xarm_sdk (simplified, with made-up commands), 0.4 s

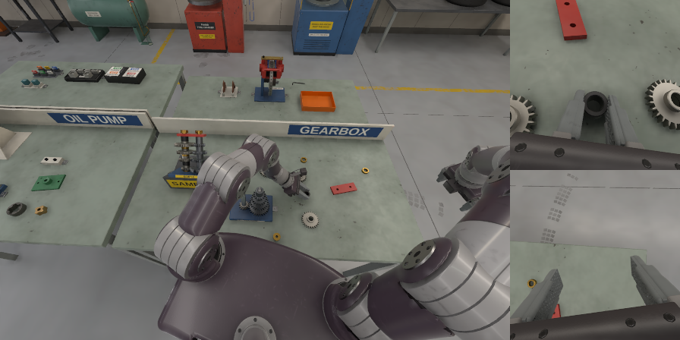R 482 -488 1111, 23 -39 -89, -87 -49 -1, 94. L 482 -71 841, 9 -74 -66, -99 -12 1, 30. Base. Camera 10 21 1679, 52 17 -84, 31 -95 0
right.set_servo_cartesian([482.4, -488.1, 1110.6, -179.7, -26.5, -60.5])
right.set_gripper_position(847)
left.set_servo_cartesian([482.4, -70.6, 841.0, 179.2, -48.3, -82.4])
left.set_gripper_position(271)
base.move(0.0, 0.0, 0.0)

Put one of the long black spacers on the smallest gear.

right.set_servo_cartesian([482.6, -488.3, 1110.4, -179.7, -26.5, -60.5])
left.set_servo_cartesian([473.9, -46.1, 902.8, 179.3, -48.2, -77.6])
left.set_gripper_position(3)
